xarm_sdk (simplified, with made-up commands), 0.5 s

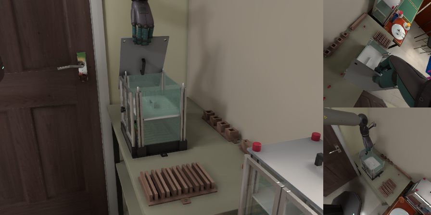R 646 67 379, 2 47 -88, 0 -88 -47, 1, tips 15 39 124, 22 55 126, 4 55 125, -13 56 121, -28 70 109. Base. Camera 396 -945 506, 27 89 -35, 96 -30 -1
arm.set_servo_cartesian([645.8, 66.8, 378.8, -152.2, -0.9, -0.7])
arm.set_gripper_position(9)
arm.move_thumb(15.4, 39.2, 124.1)
arm.move_index(21.9, 55.0, 126.2)
arm.move_middle(3.6, 55.4, 125.5)
arm.move_ring(-12.8, 55.8, 120.8)
arm.move_little(-27.6, 70.0, 109.2)
base.move(0.0, 0.0, 0.0)

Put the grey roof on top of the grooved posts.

arm.set_servo_cartesian([645.7, 76.5, 395.3, -157.6, -0.2, -0.5])
arm.set_gripper_position(1)
arm.move_thumb(15.4, 55.0, 118.2)
arm.move_index(21.2, 48.5, 123.9)
arm.move_middle(3.9, 51.2, 123.6)
arm.move_ring(-12.5, 53.9, 119.9)
arm.move_little(-27.2, 70.0, 109.2)
base.move(0.1, -0.2, 0.0)
